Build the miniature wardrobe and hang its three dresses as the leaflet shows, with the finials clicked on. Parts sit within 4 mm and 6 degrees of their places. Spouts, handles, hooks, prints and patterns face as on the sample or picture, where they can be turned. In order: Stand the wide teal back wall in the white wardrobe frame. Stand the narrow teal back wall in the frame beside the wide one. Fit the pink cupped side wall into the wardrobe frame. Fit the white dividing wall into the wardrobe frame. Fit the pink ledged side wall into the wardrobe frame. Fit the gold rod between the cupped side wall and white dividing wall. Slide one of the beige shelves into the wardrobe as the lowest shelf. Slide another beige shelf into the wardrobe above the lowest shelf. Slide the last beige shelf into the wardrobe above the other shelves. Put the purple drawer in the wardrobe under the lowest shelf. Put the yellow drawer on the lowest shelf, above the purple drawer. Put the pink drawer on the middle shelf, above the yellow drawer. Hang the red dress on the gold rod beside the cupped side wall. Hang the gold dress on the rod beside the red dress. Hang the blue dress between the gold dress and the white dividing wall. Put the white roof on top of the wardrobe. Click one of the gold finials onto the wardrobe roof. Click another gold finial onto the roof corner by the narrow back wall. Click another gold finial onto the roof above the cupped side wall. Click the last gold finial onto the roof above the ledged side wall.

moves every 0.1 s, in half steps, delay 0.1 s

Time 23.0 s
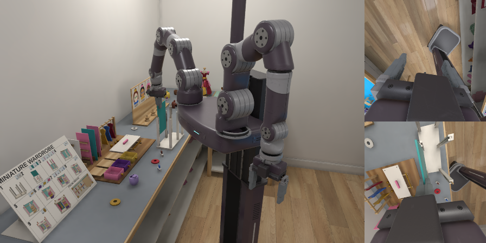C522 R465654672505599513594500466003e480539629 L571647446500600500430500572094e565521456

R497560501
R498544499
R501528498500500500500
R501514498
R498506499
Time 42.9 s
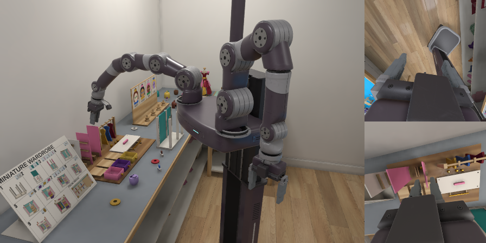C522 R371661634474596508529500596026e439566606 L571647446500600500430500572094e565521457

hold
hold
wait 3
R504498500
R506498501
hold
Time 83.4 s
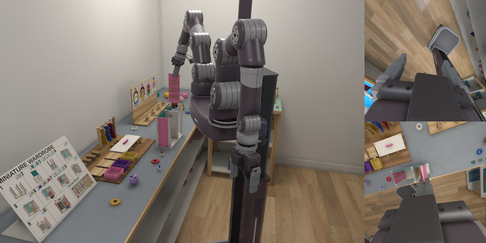C522 R489612713473596510535500594003e517518650 L555647461500600500451500587094e552521473

R507502499
hold
hold
hold
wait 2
R496498495
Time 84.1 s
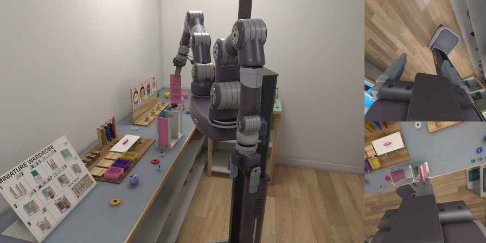C522 R491613713473596510536500593003e518519650 L555647461500600500451500587094e552521473

hold
hold
hold
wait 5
R500502504500498500500
R500506509
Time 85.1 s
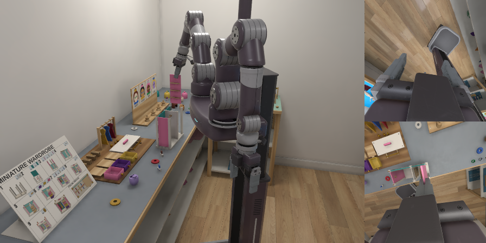C522 R490613713473596510535500594003e518518650 L555647461500600500451500587094e552521473

R499512506
R499516502
R500514500
R499512497
R499508497
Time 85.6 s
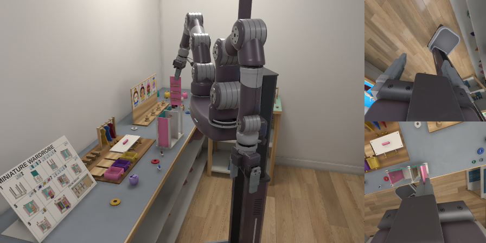C522 R490617714473596510535500594003e517521653 L555647461500600500451500587094e552521473

R499504497
hold
R498500499
hold
hold
hold
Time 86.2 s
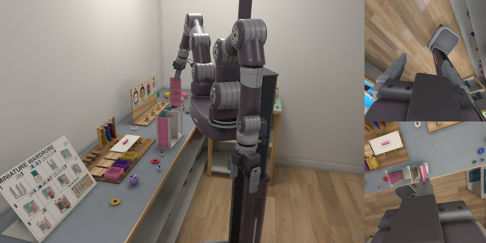C522 R490619714473596510535500594003e517522653 L555647461500600500451500587094e552521473

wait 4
R500502496
R500506496
R499508497
R499508497
R499506497
R499504497
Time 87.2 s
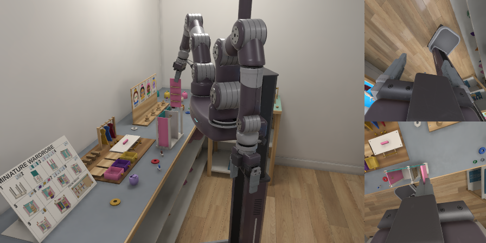C522 R490621714473596510535500594003e517522654 L555647461500600500451500587094e552521473

R499502497
hold
hold
R498512499
R498528499
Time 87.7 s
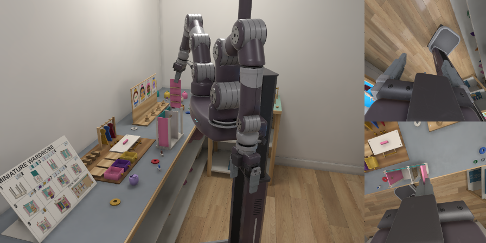C522 R490621714473596510535500594003e517523654 L555647461500600500451500587094e552521473

R498548499500498500500
R498562499
R500572500499500502500
R500576500
R498578499
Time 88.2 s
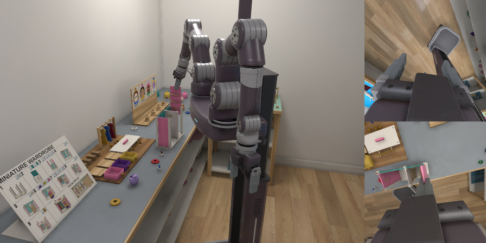C522 R490636714473596509534501594003e516531660 L555647461500600500451500587094e552521473

R496578498
R498578499
R498576499
R498570499
R498560499
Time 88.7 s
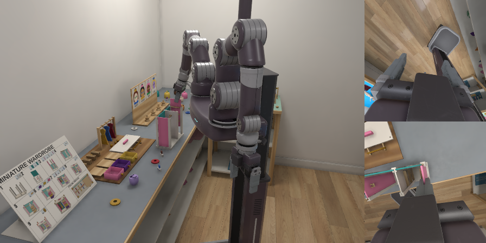C522 R490658714473596509534501594003e514546668 L555647461500600500451500587094e552521473

R499544497
R501526498
R501514498
R499506497
R498502499
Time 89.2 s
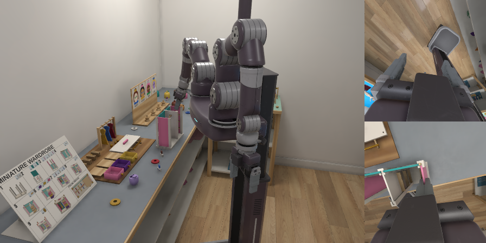C522 R490669714473596509534501594003e514555672 L555647461500600500451500587094e552521473

hold
hold
R498500499500500500517
hold
hold
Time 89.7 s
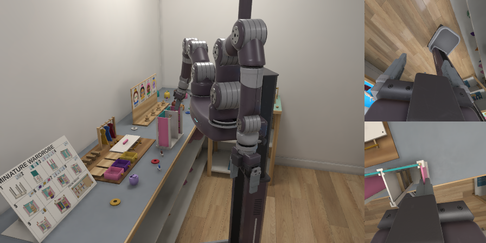C522 R490670714473596509534501594011e514555672 L555647461500600500451500587094e552521473

hold
hold
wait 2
R499486497
R499470497
R500454496
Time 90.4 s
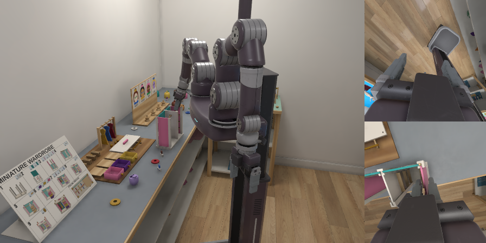C522 R490669714473596509534501594020e514554671 L555647461500600500451500587094e552521473

R496444495500502500500
R480452490498508499500
R462464482499514497500
R442472477498522495500
R427476471497528494500
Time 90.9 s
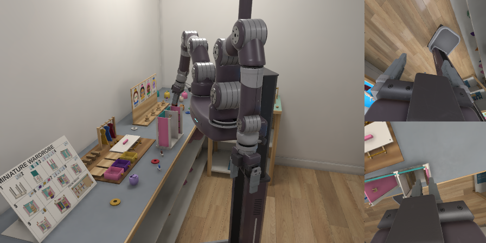C522 R486657712474596510540501592020e511544667 L555647461500600500451500587094e552521473

R420480467496532495500
R421482466496534495500
R430488466496536495500
R439496466496536495500
R447502468495536497500
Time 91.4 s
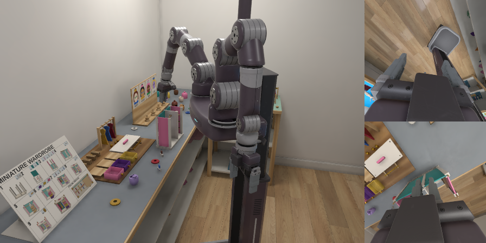C522 R466652703484598513565500576020e496539659 L555647461500600500451500587094e552521473

R451506468495536497500
R458512467495536497500
R463516467495536497500
R463518467492536498500
R463520467492536498500
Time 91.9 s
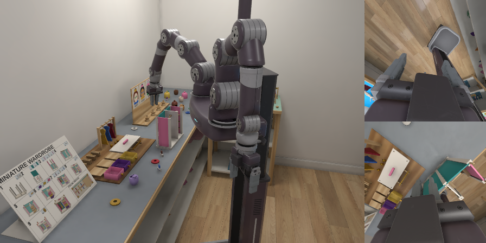C522 R453655694492599513587500550020e485542654 L555647461500600500451500587094e552521473

R467524465494534499500
R466528462494534499500
R462530460494534499500
R461534457494534499500
R460542452493536501500
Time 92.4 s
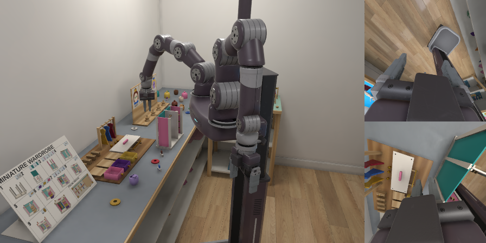C522 R443663685498600508598501518020e475549651 L555647461500600500451500587094e552521473

R457548448493536501500
R456550446493534501500
R458550447495530502500
R463544454495526502500
R472534463495520502500
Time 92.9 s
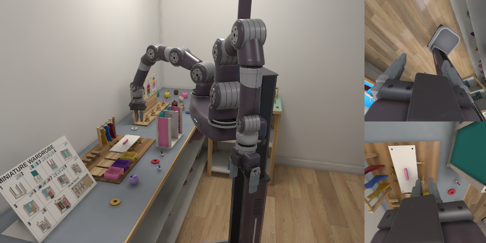C522 R431676671501600502599500486020e465562645 L555647461500600500451500587094e552521473

R482522475496512503500
R490512486499508502500
R495506493499506502500
R497504494
hold
